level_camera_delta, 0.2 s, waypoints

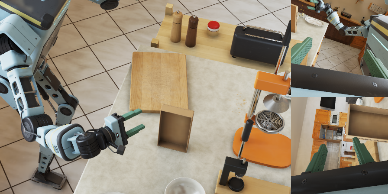R 29 1316 1087, 81 2 58, 19 94 -30, 55. L -44 1267 1761, -30 7 -95, -95 -14 29, 110. Camera 1566, 3 74 67, 100 -4 0

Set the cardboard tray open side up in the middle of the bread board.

R544511486516501509495 L500500500
